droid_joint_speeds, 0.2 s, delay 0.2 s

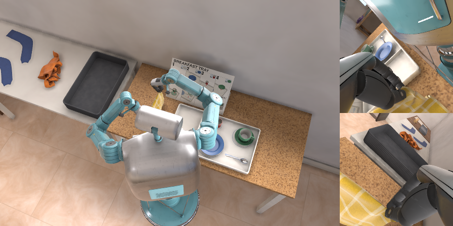R joints 70 23 -53 98 65 -79 1, 513 -32 209, 0 0 -100, 50 86 0, 0, tips 14 33 124, 18 43 123, 4 44 124. L joints 52 28 -45 120 90 -97 -43, 326 70 172, 0 0 -100, 50 87 0, 0, tips 16 -42 123, 20 -56 126, 4 -50 124. Torso joints 309. Base. Camera -497 -30 1847, 46 -3 -89, -14 -99 -4

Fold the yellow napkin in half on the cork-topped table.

[0.37, -0.45, -0.02, -0.60, 0.02, -0.06, -0.06, 0.99, 0.000, 0.000, 0.000, 0.000, 0.000, 0.000, 0.000, 0.000, 0.000, 0.41, 0.36, 0.02, -0.23, 0.52, -0.03, -0.22, 1.00, 0.000, 0.000, 0.000, 0.000, 0.000, 0.000, 0.000, 0.000, 0.000, 0.003, 0.000, 0.000, 0.00]
